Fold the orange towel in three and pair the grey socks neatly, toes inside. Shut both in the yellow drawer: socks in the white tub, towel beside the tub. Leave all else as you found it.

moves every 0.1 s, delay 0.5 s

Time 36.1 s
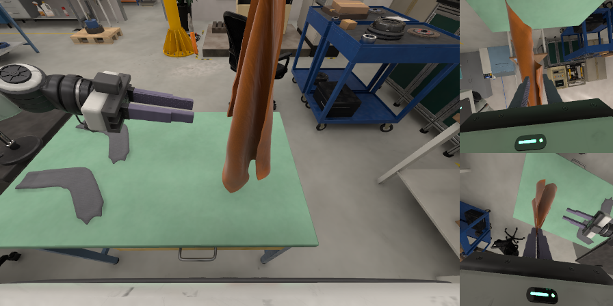C552 R512499324501593538403509480004e572469268 L480557327595529515485500599035e368535258 E500552

hold
L500500500
hold
hold
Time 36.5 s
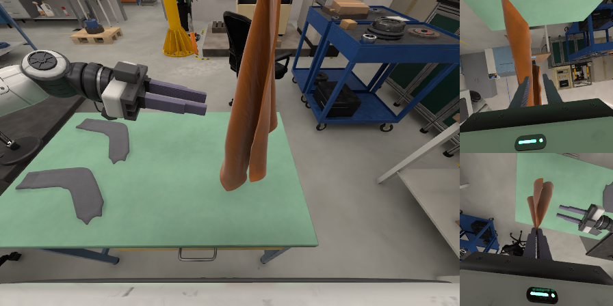C552 R512500324501593538400504493004e571468266 L486556331595530510490500599035e373538267 E500552

hold
hold
hold
hold
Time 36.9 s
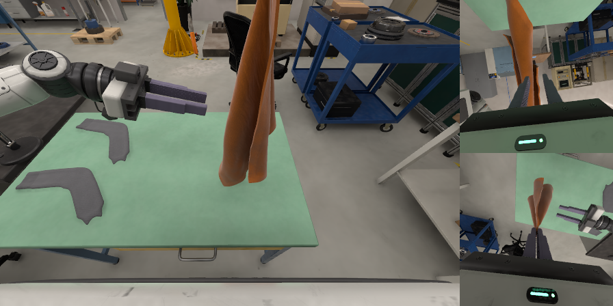C552 R512500324501593538400504493004e572468266 L486556331595530510490500599035e373538267 E500552

hold
hold
hold
hold
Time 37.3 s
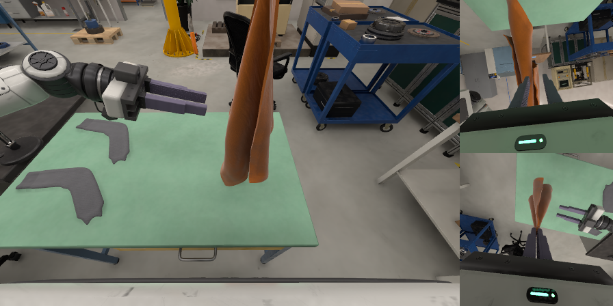C552 R512500324501593538400504493004e572468267 L486556331595530510490500599035e373538267 E500552

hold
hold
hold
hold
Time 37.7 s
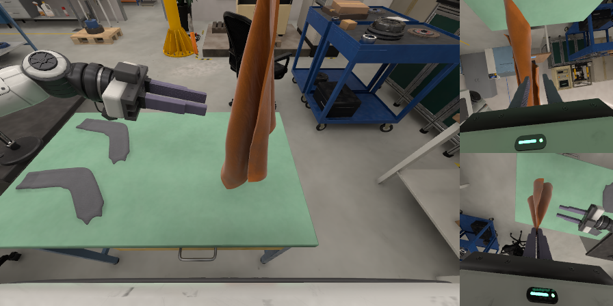C552 R512500324501593538400504493004e572468267 L486556331595530510490500599035e373538267 E500552

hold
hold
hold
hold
